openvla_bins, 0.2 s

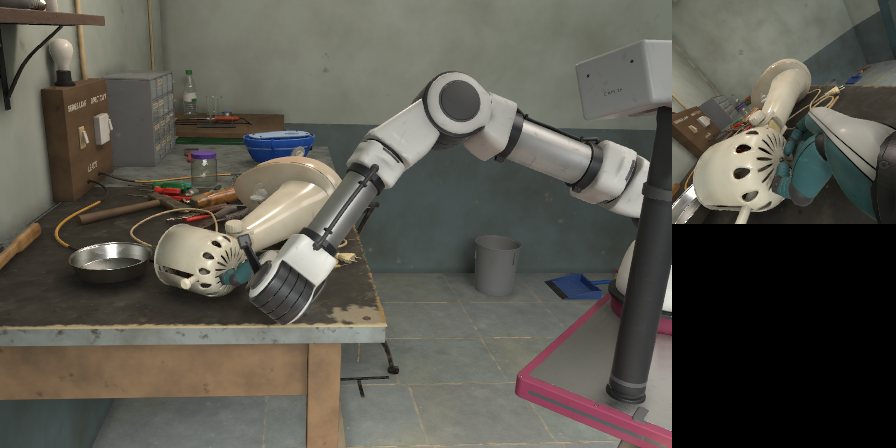R -182 86 1058, -78 17 60, 54 -28 79, 5, tips 18 32 106, 18 62 108, 6 43 73, -10 41 64. Camera 457, 3 -95 -30

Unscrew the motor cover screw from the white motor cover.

129 128 127 87 119 157 14 128 128 128 128 128 128 128 128 128 128 128 128
